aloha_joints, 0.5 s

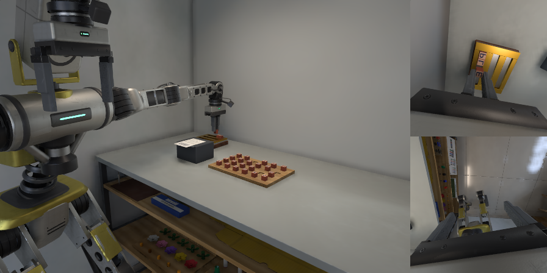R joints 151 36 -108 104 -39 99 -116, 313 -135 336, 0 0 -100, 0 -100 0, 110. L joints 114 92 -102 23 -101 94 -85, 147 796 75, 0 0 -100, -27 -96 0, 15. Torso joints 293. Base. Camera 724 -478 396, -43 87 -25, 89 45 0
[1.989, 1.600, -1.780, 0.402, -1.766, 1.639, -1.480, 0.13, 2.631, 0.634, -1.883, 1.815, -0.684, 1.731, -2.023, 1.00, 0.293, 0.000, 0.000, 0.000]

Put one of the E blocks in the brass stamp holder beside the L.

[1.895, 1.580, -1.888, 0.356, -1.581, 1.580, -1.499, 0.00, 2.631, 0.634, -1.882, 1.816, -0.684, 1.731, -2.023, 1.00, 0.293, 0.000, 0.000, 0.000]
